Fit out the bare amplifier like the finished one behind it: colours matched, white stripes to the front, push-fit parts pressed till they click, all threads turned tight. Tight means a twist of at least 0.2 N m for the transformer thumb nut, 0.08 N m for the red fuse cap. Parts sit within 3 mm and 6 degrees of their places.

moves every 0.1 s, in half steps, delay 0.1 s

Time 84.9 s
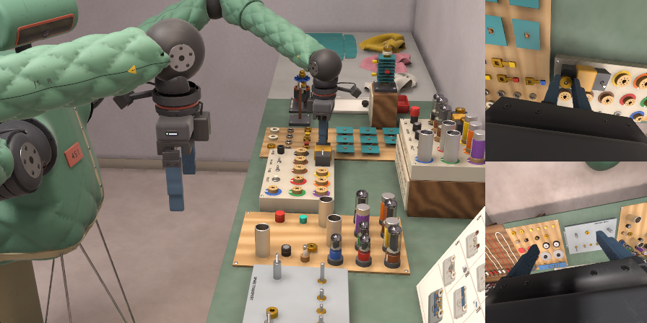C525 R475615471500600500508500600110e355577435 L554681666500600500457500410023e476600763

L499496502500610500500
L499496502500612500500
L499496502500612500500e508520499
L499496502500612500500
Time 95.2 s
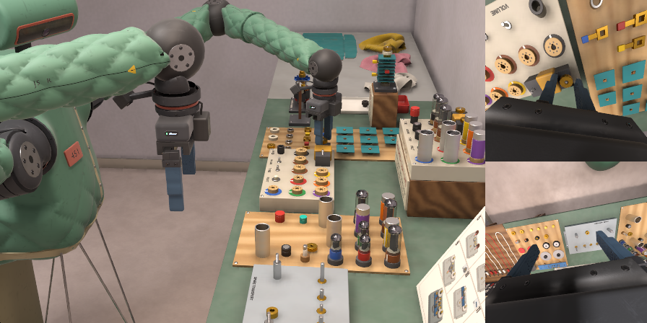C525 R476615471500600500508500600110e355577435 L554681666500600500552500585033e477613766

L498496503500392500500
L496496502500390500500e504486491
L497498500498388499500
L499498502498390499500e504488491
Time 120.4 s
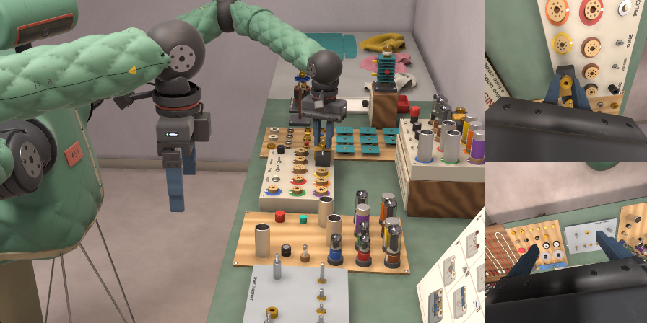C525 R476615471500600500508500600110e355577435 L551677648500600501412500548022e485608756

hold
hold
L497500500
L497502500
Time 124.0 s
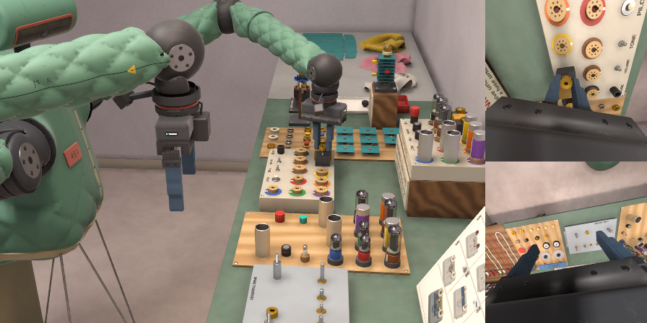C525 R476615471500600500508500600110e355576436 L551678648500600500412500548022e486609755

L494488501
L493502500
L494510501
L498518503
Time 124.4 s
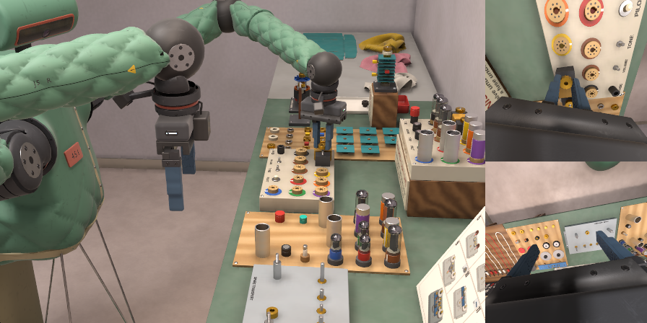C525 R475615471500600500508500600110e355577435 L551678648500600500412500548022e486608755

L500518503
L500518503
hold
hold
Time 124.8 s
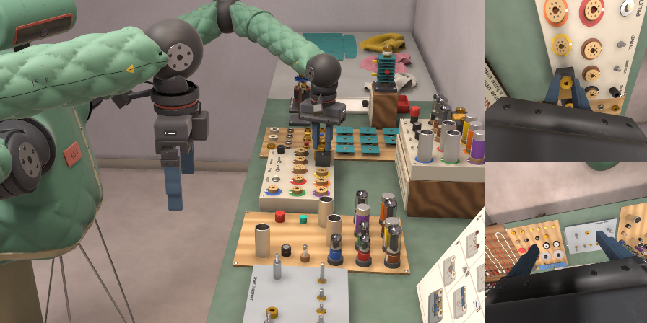C525 R475615471500600500508500600110e355576435 L551679648501600500412500548022e486609755

L500502503
L500488503
L499486504
L497488505
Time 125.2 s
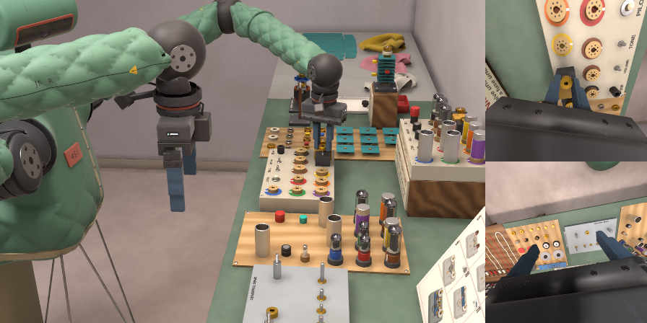C525 R476615471500600500508500600110e355576436 L551678648500600500412500548022e486609755

L496498502
L499508502
L499518502
L499520502
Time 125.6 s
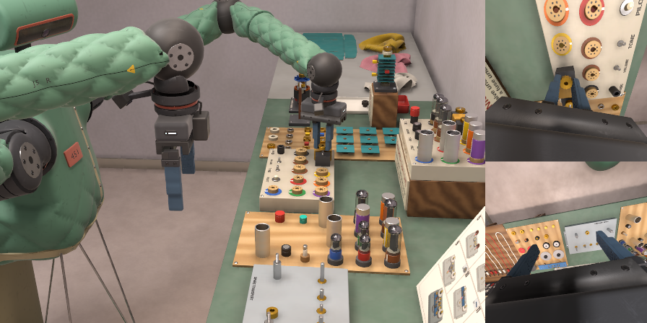C525 R475615471500600500508500600110e355577435 L551679648500600500412500548022e486609755

L499512502
hold
hold
hold
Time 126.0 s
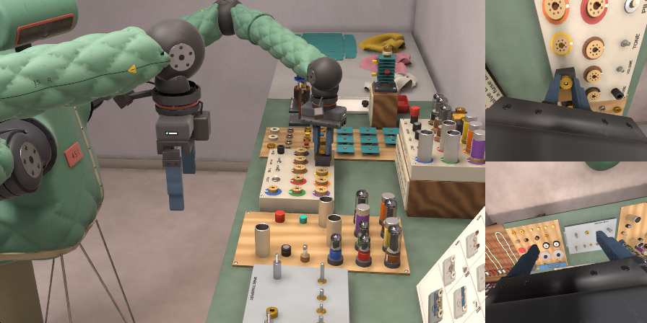C525 R475615471500600500508500600110e355577435 L551681648500600501412500548022e486610755

L497498500498544499500e505506496
L497498500498588499500
L497498500500610500500e508516496
L497498500499608502500
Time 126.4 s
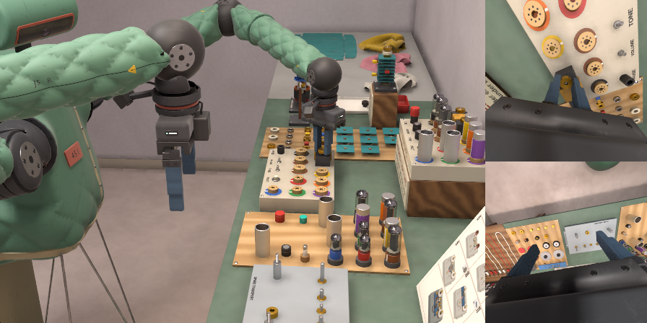C525 R476615471500600500508500600110e355577435 L551681648500600500445500583022e486612756

L497498500499610502500e507518497
L497498500500612500500
L498498499500614500500e508516496
L498498499499612502500
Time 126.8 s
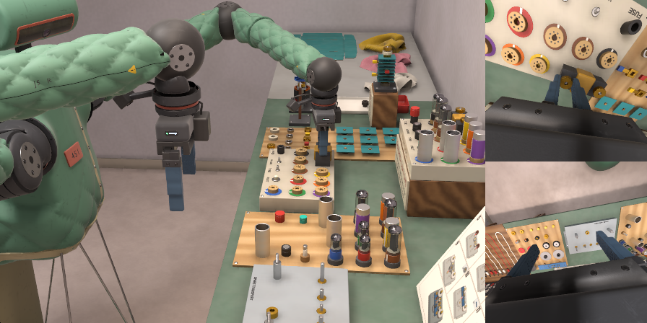C525 R476615471500600500508500600110e355577435 L551681648500600500519500598022e486615757

L498498499500610500500e509512491
L498498499500602500500
L498498499500570500500
hold
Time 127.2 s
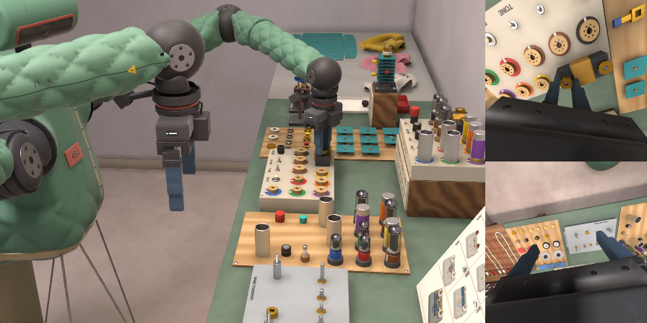C525 R476615471500600500508500600110e355577435 L551681649500600500576500565022e486617757

L498498499500506500500
hold
hold
L498498499500500500511
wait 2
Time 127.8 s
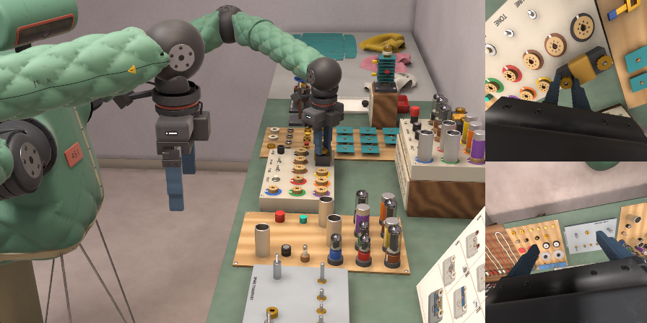C525 R476615471500600500508500600110e355577435 L551681649500600500577500563022e487617757

hold
L499498502500498500500
L498498503500486500500
L499498504500468500500
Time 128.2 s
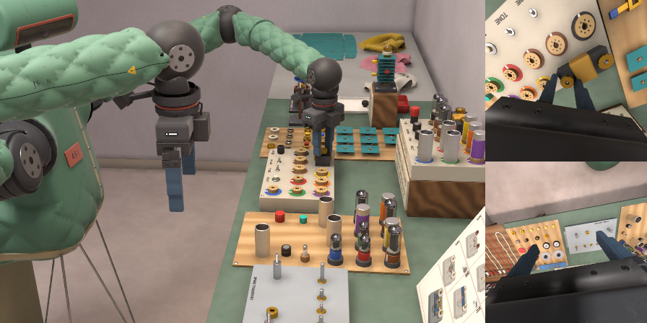C525 R475615471500600500508500600110e355577435 L551681648500600500577500564033e487617757

L499498504498436499500e503496495
L499498502498404499500
L497496500500386500500e504486491
L496498502500384500500
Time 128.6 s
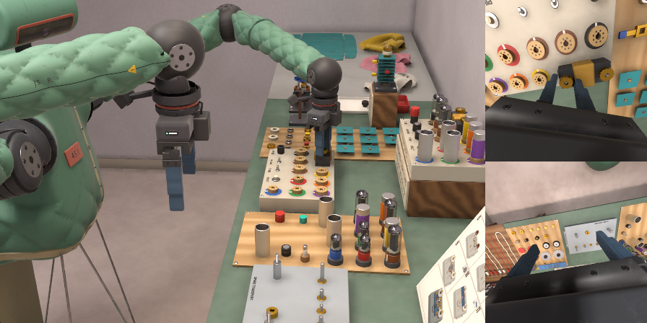C525 R475615471500600500508500600110e355577435 L551681648500600500535500594033e487615756

L498496503500382500500e503488492
L498498503498382499500
L499496502498382499500e503488492
L499498502498382499500
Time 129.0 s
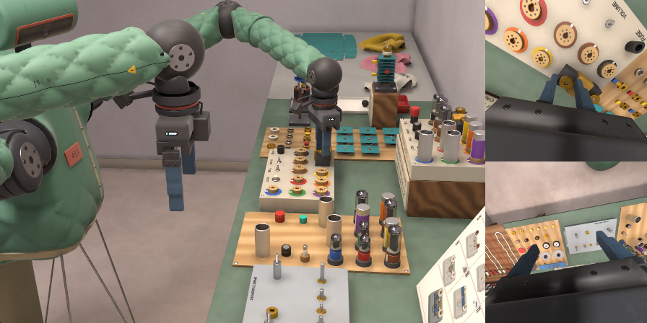C525 R476615471500600500508500600110e355577435 L551681648500600500455500589033e486612756

L499496502500384500500e505482486
L499498502500384500500
L499496502500384500500
L498498503498382499500e503484490
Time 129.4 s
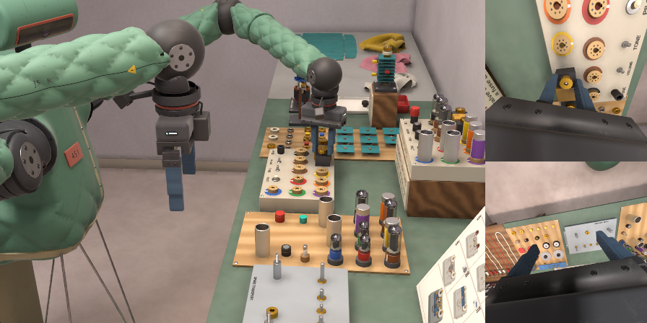C525 R476615471500600500508500600110e355577435 L551681648500600500404500527033e486609755

L498498503498382499500
L499496502500382500500
L499498502500382500500e506484485
L499498502500382500500
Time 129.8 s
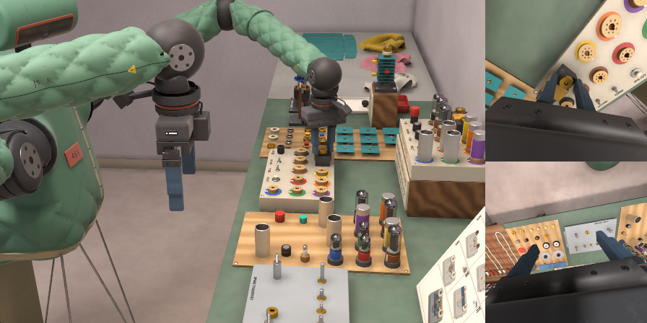C525 R475615471500600500508500600110e355577435 L551681648500600500415500447033e485605754

L496498502500384500500
L499496502500384500500e504484488
L499496502500384500500
L499496502500382500500e503478485
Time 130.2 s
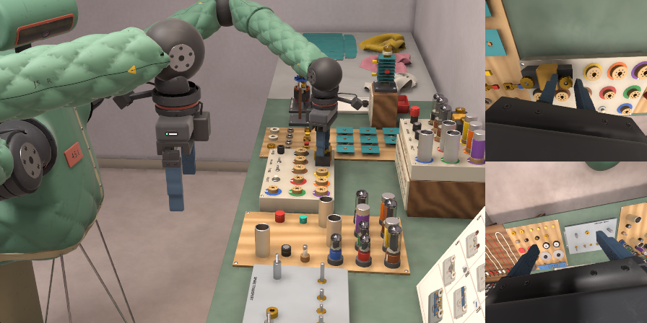C525 R476615471500600500508500600110e355577435 L551681648500600500481500402033e485601753

L496498502501384498500
L499498502501382498500
L499498502500384500500e504482483
L499496502498382499500
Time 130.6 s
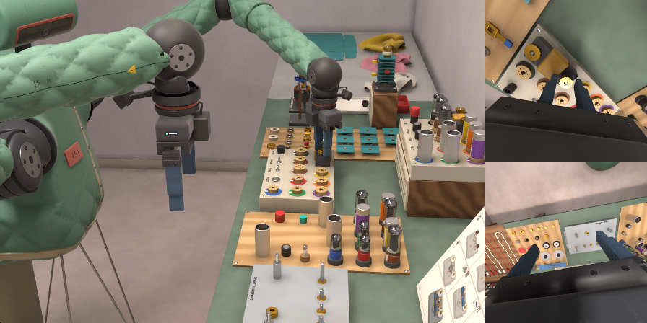C525 R475615471500600500508500600110e355577435 L551681648500600500559500419033e484596751

L498496503500382500500e501472481
L498498503500392500500
L499498502500430500500
L497498500500470500500
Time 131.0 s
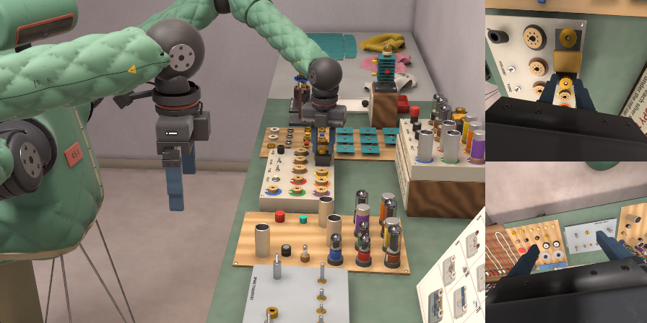C525 R475615471500600500508500600110e355577435 L551681648500600500599500485033e483591750

hold
hold
L498498503500502500467
hold
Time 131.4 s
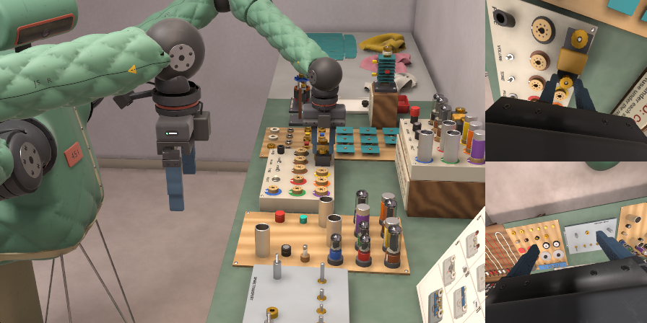C525 R476615471500600500508500600110e355577435 L551681648500600500600500490033e483591749

L499498502
hold
L499498502498506499500
L499498502498544499500
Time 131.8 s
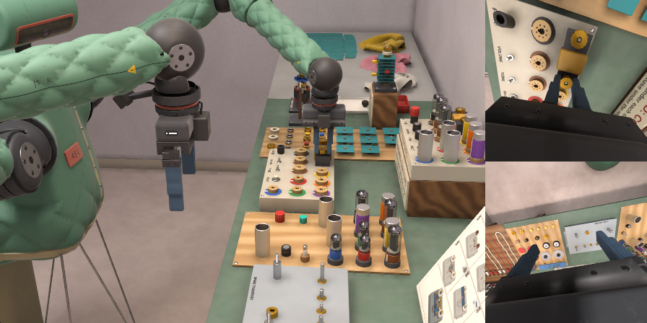C525 R475615471500600500508500600110e355577435 L551681648500600500599500488022e483591750

L499498502500584500500e510522500
L499498502500606500500
L499498502500612500500
L499498502500610500500e512526501
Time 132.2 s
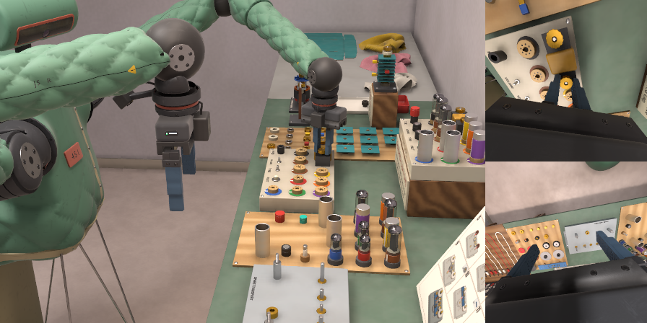C525 R476615471500600500508500600110e355577435 L551681648500600500571500429022e484596752

L499498502500610500500
L499498502500612500500
L499498502500610500500e510526500
L499496502500610500500
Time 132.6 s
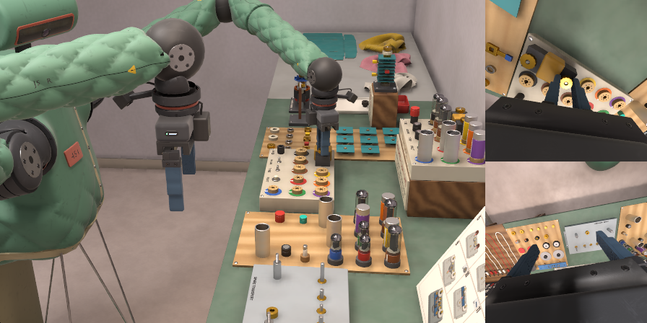C525 R476615471500600500508500600110e355577435 L551681648500600500500500400022e484601753

L499496502500610500500e510520497
L499496502500610500500
L499496502500612500500
L499496502500612500500e510520497
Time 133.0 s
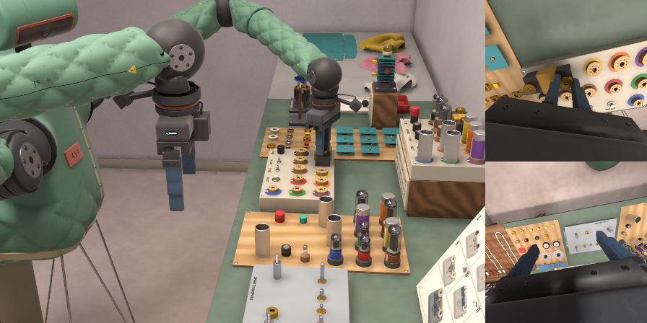C525 R476615471500600500508500600110e355577435 L551681648500600500430500429022e485605755

L499496502500610500500
L499496502500612500500
L499496502500612500500e510518493
L499496502500610500500
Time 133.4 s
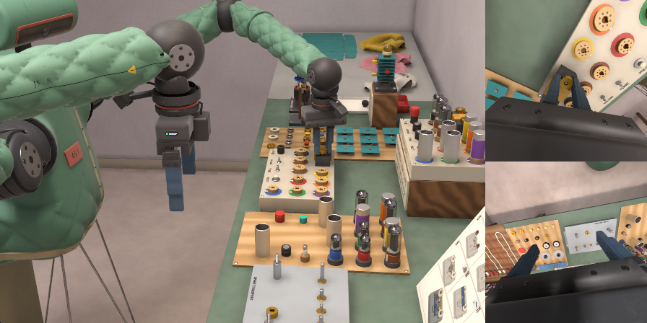C525 R476615471500600500508500600110e355577435 L551681648500600500400500500022e485608756

L499496502500610500500
L499496502500612500500e510516493
L499496502500612500500
L499496502500610500500
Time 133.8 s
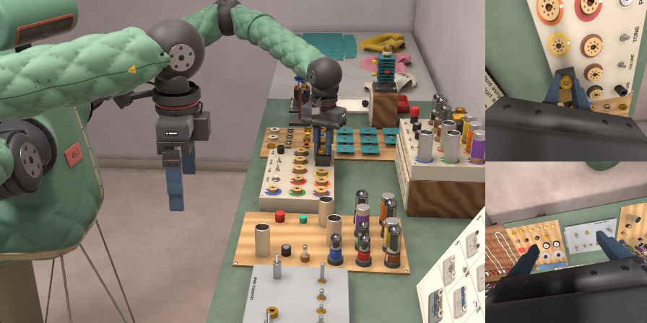C525 R475615471500600500508500600110e355577435 L551681648500600500429500570022e486611756

L499496502500612500500e509518494
L499496502500610500500
L499496502500612500500e508516496
L499496502500612500500
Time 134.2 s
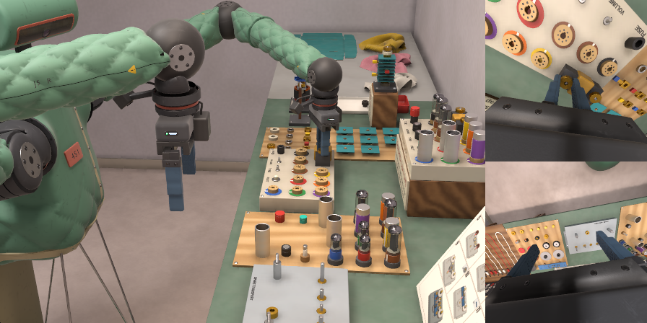C525 R476615471500600500508500600110e355577435 L551681648500600500499500600022e486614756

L499496502498612499500e507512493
L499496502498610499500
L499496502500606500500
L499496502500570500500
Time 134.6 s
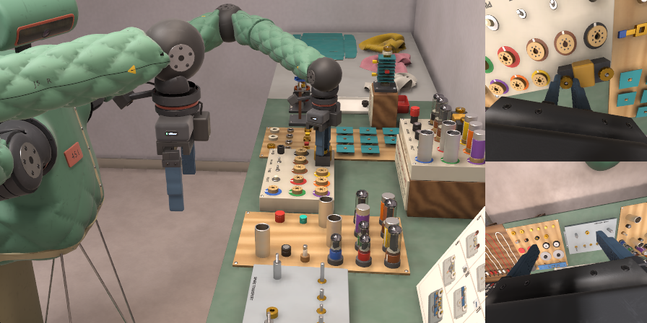C525 R476615471500600500508500600110e355577435 L551681648500600500570500572022e487617757

hold
hold
hold
L499496502500500500511
hold
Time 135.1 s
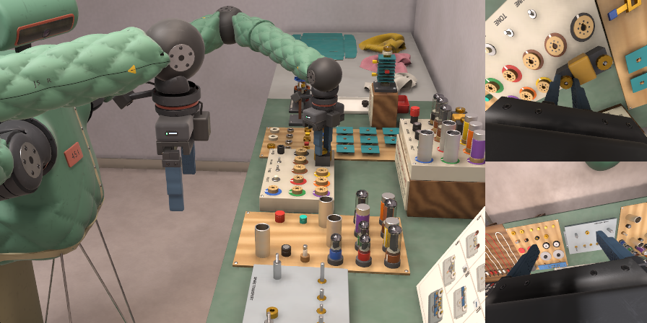C525 R475615471500600500508500600110e355577435 L551681649500600500577500563022e487618757

hold
hold
L497498500500476500500e505496493
L497498500498434499500
